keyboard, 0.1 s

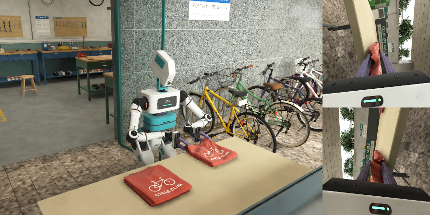R 218 904 1896, 59 6 -81, -4 100 5, 40. L 393 906 2026, 59 7 -80, 5 -100 -5, 40. Base. Camera 1741, 1 30 95, 100 -2 0

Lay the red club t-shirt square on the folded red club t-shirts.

R> x40 L> x40
